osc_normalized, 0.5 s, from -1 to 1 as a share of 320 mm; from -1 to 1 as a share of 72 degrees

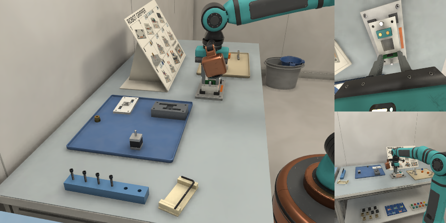R 574 204 52, 0 0 -100, -97 -23 0, 39. Camera 254 1189 495, 39 -78 -48, -90 -44 -2

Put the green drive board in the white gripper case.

[0.000, 0.000, -0.002, -0.007, -0.002, 0.000, 0.05]
